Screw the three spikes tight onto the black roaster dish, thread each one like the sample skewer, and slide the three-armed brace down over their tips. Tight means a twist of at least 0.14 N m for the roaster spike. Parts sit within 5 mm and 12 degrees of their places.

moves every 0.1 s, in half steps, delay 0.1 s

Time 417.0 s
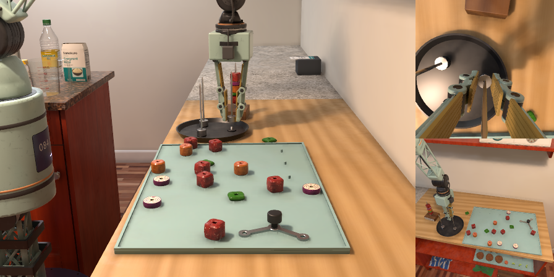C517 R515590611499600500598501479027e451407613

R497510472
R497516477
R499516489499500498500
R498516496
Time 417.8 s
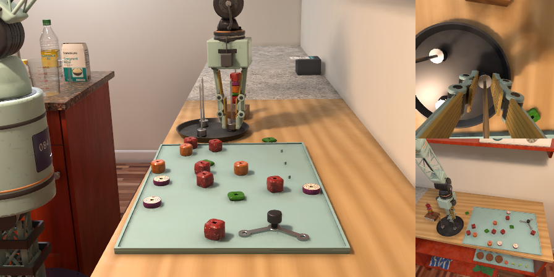C517 R515595607501600500598499479027e453409610

R500502500501534502500
R500502500501568502500
R500502500500584500500
R500502500500584500500
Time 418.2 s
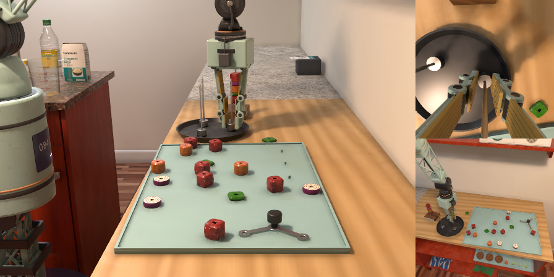C517 R515595607500600500590500457027e454410610

R500502500500584500500
R500502500500584500500
R500502500500582500500
R500502500500582500500
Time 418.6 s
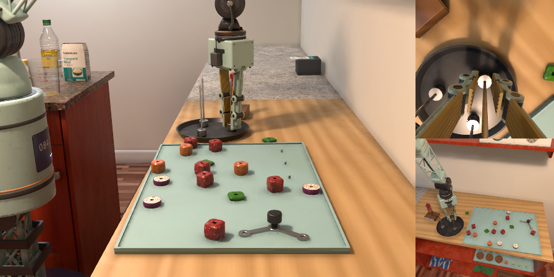C517 R515595607500600500549500413027e454410610

R500502500500584500500
R500502500500584500500
R500502500500582500500
R500502500500582500500
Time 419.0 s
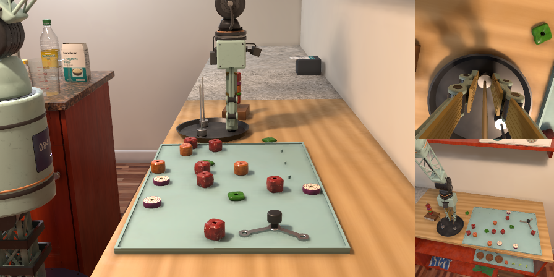C517 R515595607500600500490500400027e454410610

R500502500500584500500
R500502500500584500500
R500502500500584500500
R500502500500584500500
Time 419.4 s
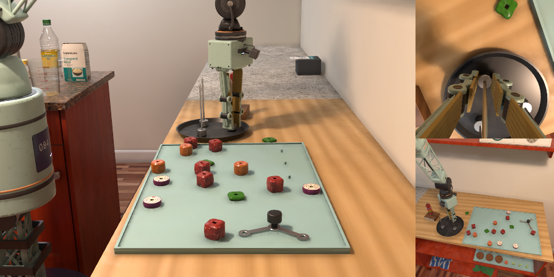C517 R515595607500600500435500424027e454410610

R500502500500584500500
R500502500500582500500
R500502500500582500500
R500502500500584500500
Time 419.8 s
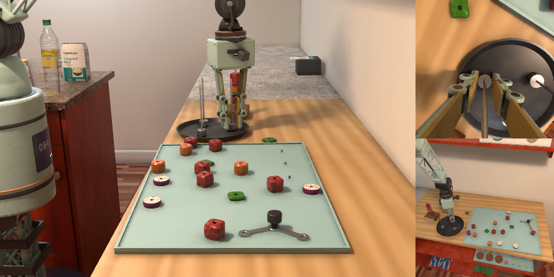C517 R515595607500600500403500474027e454410610

R500502500500584500500
R500502500500584500500
R500502500500584500500
R500502500500584500500
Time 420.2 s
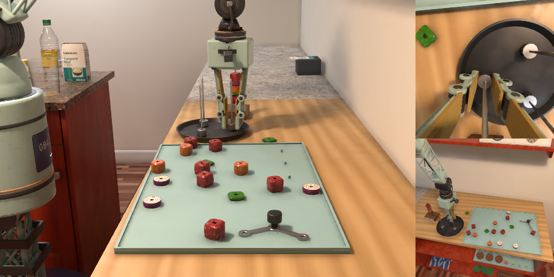C517 R515595607500600500406500534027e454410610

R500502500500582500500
R500502500500582500500
R500502500500584500500
R500502500500584500500
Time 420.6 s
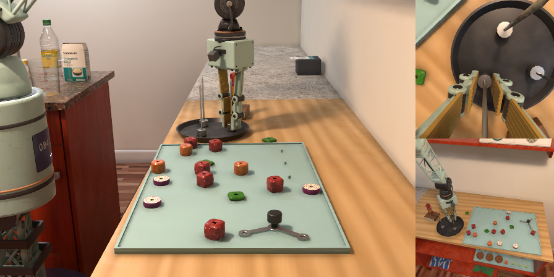C517 R515595607500600500442500582027e454410610

R500502500500568500510
R500502500500536500500
hold
hold
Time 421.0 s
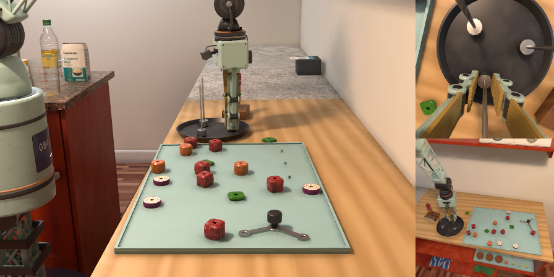C517 R515595607500600500486500599032e454410610

R500500500500484500500
R500500500500452500500
R500500500500426500500
R500498500500418500500
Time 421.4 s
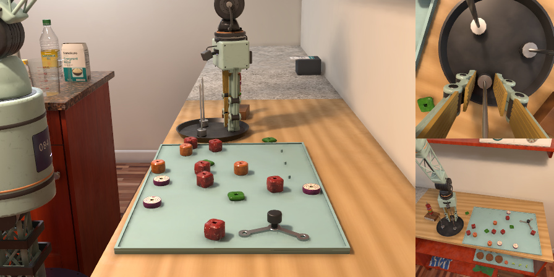C517 R515596607500600500471500596037e454410610

R500498500500418500500
R500500500500418500500
R500500500500416500500
R500500500500416500500
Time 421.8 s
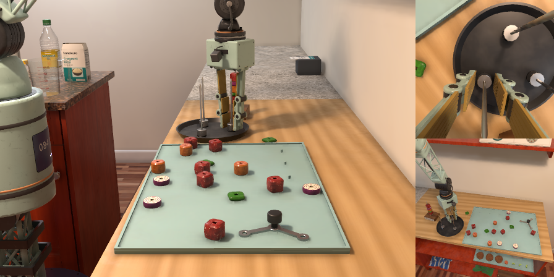C517 R515595607500600500422500562037e454410610

R500500500500418500500
R500500500500418500500
R500500500500418500500
R500500500500418500500
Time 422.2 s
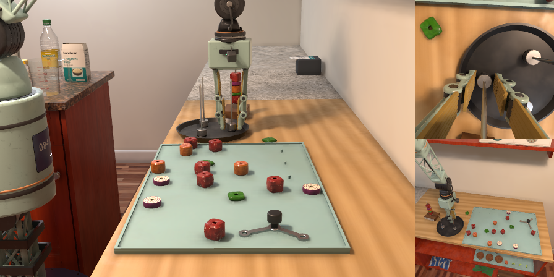C517 R515595607500600500400500506037e454410610

R500500500500418500500
R500500500500418500500
R500500500500418500500
R500500500500418500500
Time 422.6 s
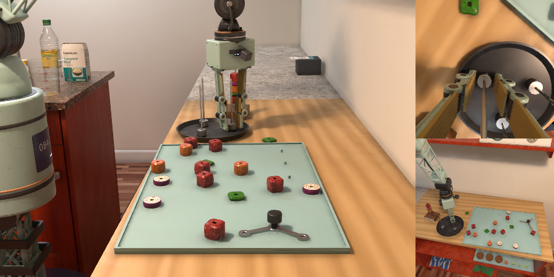C517 R514595607500600500414500448037e454410610

R500500500500418500500
R500500500500418500500
R500500500500418500500
R500500500500418500500
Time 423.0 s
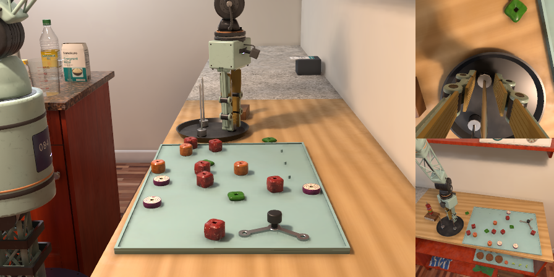C517 R515595607500600500459500409037e454410610

R500500500500418500500
R500500500500418500500
R500500500500416500500
R500500500500416500500
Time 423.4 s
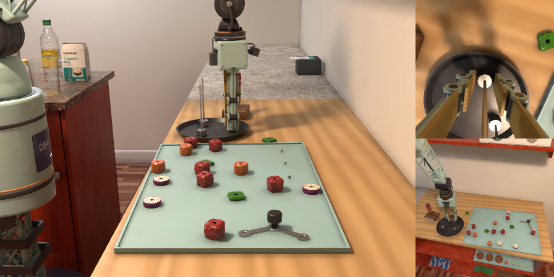C517 R515595607500600500518500402037e454410610

R502500499500418500500
R502500499500418500500
R500500500500418500500
R500500500500418500500
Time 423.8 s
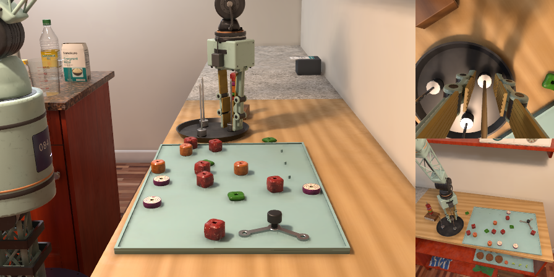C517 R515595607500600500572500430037e454410610

R500500500500418500500
R500500500500418500500
R500500500500418500500
R500500500500418500500
